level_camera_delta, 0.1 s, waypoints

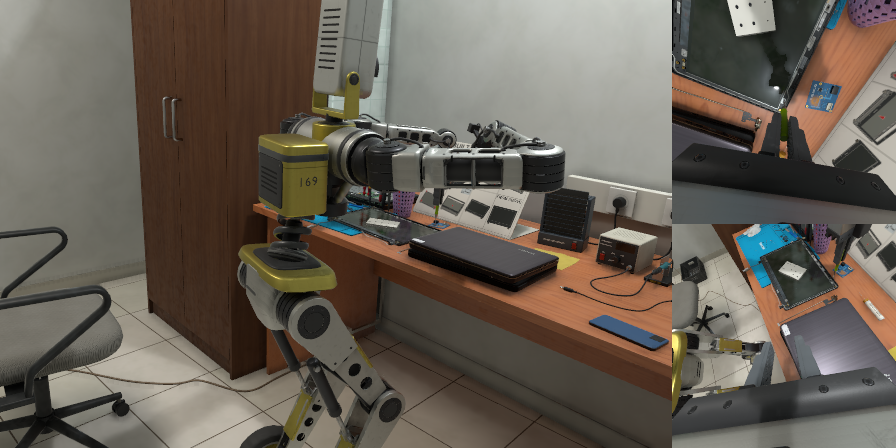R 324 323 1482, -35 71 61, 87 0 49, 30. L 359 461 1838, -2 100 2, 61 0 80, 10. Base. Camera 1320, 1 29 96, 100 -4 0

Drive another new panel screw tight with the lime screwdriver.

R500500500499500500500 L499502500498586502490 B501500500
